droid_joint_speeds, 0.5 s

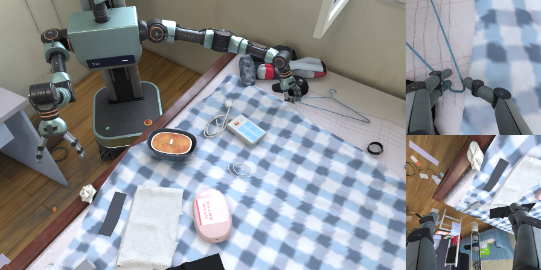R joints 78 -8 60 -5 -109 -86, 736 -169 296, 50 0 -87, 0 100 0, 126, tips 0 -75 146, 12 74 147, -12 74 147. L joints 18 76 39 77 -63 75, 411 863 41, 42 24 -87, 58 -81 6, 21, tips 0 -9 137, 12 -46 147, -12 -47 146. Torso joints 271. Camera 1536 213 1309, -62 10 -78, 18 98 -1

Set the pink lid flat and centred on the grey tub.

[0.00, 0.00, 0.00, 0.00, 0.00, 0.00, 0.00, 0.000, 0.000, 0.000, 0.000, 0.000, 0.000, 0.000, 0.000, 0.000, 0.12, -0.02, -0.14, 0.10, -0.09, -0.44, 0.84, 0.000, 0.000, 0.000, 0.000, 0.000, 0.000, 0.000, 0.000, 0.000, 0.000]
